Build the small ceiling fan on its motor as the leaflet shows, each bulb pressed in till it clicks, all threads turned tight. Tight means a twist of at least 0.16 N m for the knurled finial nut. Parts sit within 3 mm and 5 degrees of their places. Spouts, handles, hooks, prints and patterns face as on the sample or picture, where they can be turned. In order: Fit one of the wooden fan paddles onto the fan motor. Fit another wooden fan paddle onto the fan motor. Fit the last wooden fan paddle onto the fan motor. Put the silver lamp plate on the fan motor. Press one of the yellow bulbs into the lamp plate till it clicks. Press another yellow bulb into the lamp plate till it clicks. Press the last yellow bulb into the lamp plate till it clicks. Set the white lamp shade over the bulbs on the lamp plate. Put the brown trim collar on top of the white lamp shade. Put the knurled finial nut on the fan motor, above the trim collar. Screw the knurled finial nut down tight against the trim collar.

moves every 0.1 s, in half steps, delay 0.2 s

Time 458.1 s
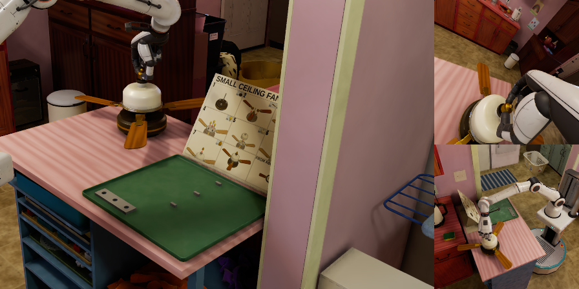C525 R450643681499600499467501595008t524544654i526586656m509562597r486557587l470557579e391550584

R498496496502558496500m500500496r499501496l500501497
R498496496500552498500m500501496r499501497l500501497
R498496496500548498500
R498498496500546496500m500502498r500502498l500501498
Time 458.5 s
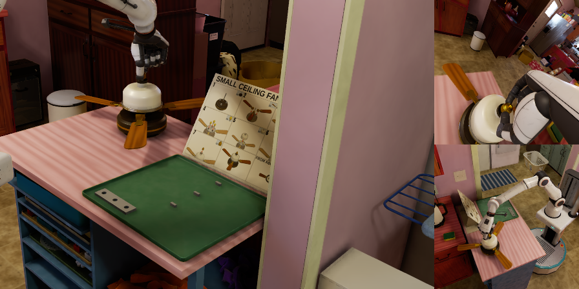C525 R451642681499600500518500598008t524545654i526587656m509562592r486558582l470558575e381540578

R498498496500542496500
R498498496500538498500
R498498496498536498500
R498498496498536498500
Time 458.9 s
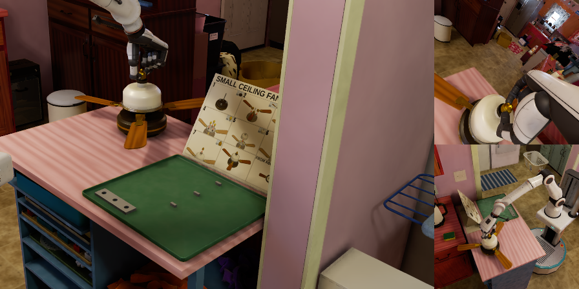C525 R451642681500600500546500589009t524545654i526587656m509564589r486560580l469559573e376538577

R498498498500536498500
R498498496500538498500
R498498496498540500500
R498498496498542500500
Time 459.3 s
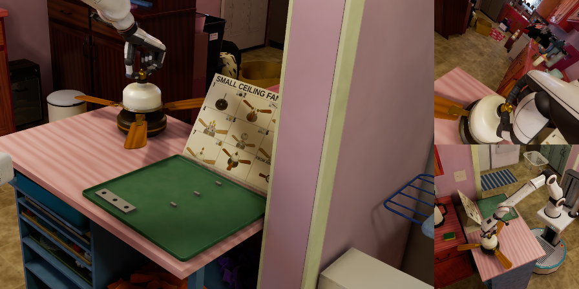C525 R450642681500600501569500572009t525545654i526587656m509564589r486560580l469559572e373536578

R498498498498542498500
R498498498498542498500
R498498496498556498500
R498498496498574500500
